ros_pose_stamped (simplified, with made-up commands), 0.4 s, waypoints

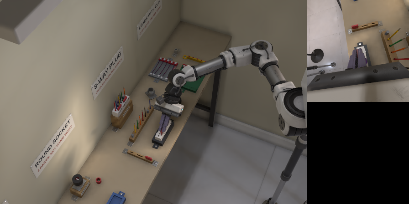R 732 -66 76, 21 61 -76, 94 -34 0, 4. Camera 596 928 1534, 10 -61 -79, -99 -13 -3
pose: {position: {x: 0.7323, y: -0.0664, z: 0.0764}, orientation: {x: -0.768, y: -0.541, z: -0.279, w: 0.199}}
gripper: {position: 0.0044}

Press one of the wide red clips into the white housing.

pose: {position: {x: 0.7324, y: -0.0663, z: 0.0718}, orientation: {x: -0.767, y: -0.546, z: -0.275, w: 0.196}}
gripper: {position: 0.0001}
